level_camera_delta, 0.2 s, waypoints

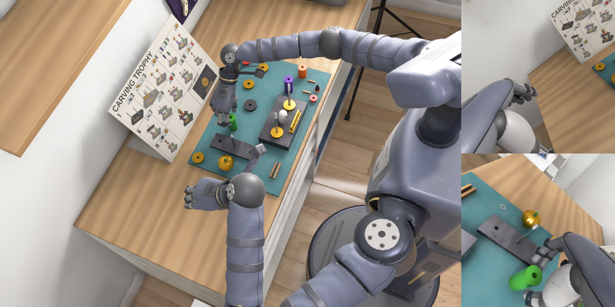R -166 1230 772, 0 100 0, -41 0 -91, 42, tips 15 18 124, 24 75 125, 6 75 125, -10 41 66, -21 39 60. L -161 952 362, 0 100 0, 91 0 -42, 96, tips 15 12 123, 21 -106 124, 4 -106 125, -13 -107 122, -28 -104 102. Base. Camera 2114, -12 88 45, 99 13 0

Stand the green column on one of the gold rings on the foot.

R500510500500500500489t501508499i500495500m500495500r500500500l501500500 L500500500 B500500500
